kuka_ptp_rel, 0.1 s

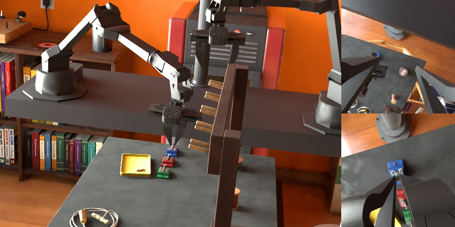R joints 56 49 56 0 77 56, 364 -15 835, -1 -3 -100, 0 100 -3, 7. L joints 59 20 66 3 97 63, 279 79 1043, -6 1 -100, -7 100 1, 66. Camera 1833 169 1489, -93 -12 -36, -16 99 7

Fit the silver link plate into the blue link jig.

R: PTP_REL {A1 0.00, A2 0.00, A3 0.07, A4 -0.01, A5 -0.09, A6 0.00}
R: GRIP(3.8)
